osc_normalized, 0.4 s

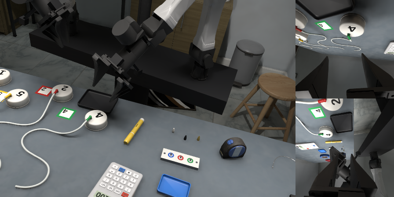R 332 -118 210, -7 67 -74, -99 5 14, 27. L 385 64 118, 68 -36 -64, 26 93 -25, 75. Camera 986 409 669, -74 -24 -63, -40 91 12

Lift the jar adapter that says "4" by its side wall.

[0.041, 0.008, 0.011, 0.046, -0.046, 0.060, 0.28, 0.050, -0.085, -0.160, 0.248, -0.175, -0.213, -1.00]
